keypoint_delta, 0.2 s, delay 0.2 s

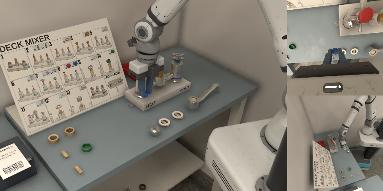R 32 607 911, 0 100 -1, 76 0 65, 20. Camera 725, 2 57 82, 100 -4 0

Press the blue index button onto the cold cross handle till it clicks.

R546463583507500506495499495
